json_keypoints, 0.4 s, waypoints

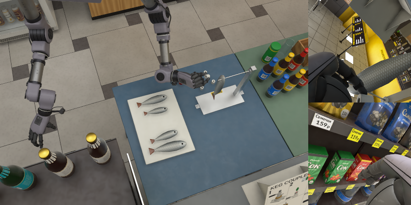R 525 -173 45, 21 -1 -98, 89 -40 20, 96, tips 15 -12 123, 26 105 124, 5 106 125, -16 106 122, -40 102 103. L 225 618 215, -39 91 16, -90 -33 -29, 5, tips 14 -33 124, 22 -62 125, 5 -45 63, -12 -42 56, -28 -40 51. Base. Camera 913 346 1340, -42 1 -91, -4 100 3
{"right": {"points": [499.7, -171.8, 162.3, 473.5, -149.5, 33.5, 577.2, -196.1, 56.6], "thumb": [15.1, -12.1, 123.1], "index": [25.9, 105.4, 124.4], "middle": [5.0, 106.3, 125.3], "ring": [-16.1, 106.2, 121.7], "little": [-39.7, 102.0, 103.2]}, "left": {"points": [271.9, 509.4, 196.1, 214.3, 614.3, 211.4, 236.6, 622.6, 218.7], "thumb": [13.9, -33.5, 124.0], "index": [21.8, -62.1, 125.1], "middle": [5.0, -44.7, 63.2], "ring": [-11.7, -42.4, 55.7], "little": [-27.6, -39.6, 51.0]}, "base": [0.0, 0.0, 0.000]}

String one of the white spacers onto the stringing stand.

{"right": {"points": [499.8, -171.7, 162.3, 473.5, -149.4, 33.5, 577.3, -195.9, 56.5], "thumb": [15.0, -12.0, 123.1]}, "left": {"points": [322.3, 513.6, 205.0, 274.2, 611.2, 256.5, 293.1, 616.3, 260.6], "thumb": [16.6, -43.8, 120.9], "index": [20.9, -52.3, 121.6], "middle": [5.0, -44.7, 63.1], "ring": [-11.6, -42.1, 56.3], "little": [-27.3, -39.3, 51.5]}, "base": [0.0, 0.2, 0.000]}
